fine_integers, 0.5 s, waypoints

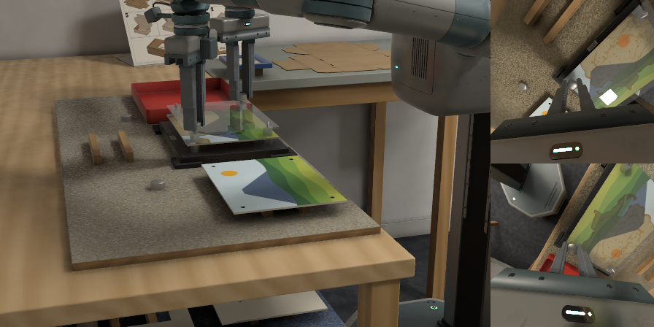R 484 -96 88, 0 0 -100, 91 41 0, 24. L 627 108 87, 0 0 -100, -60 -80 0, 24. Base. Camera 882 1459 452, -24 -92 -31, -97 26 -1
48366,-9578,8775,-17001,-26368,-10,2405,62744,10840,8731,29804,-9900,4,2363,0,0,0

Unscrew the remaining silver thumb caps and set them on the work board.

48393,-9640,8799,2049,-31305,19,1799,62716,10863,8732,29859,9736,-45,1757,-2,9,0
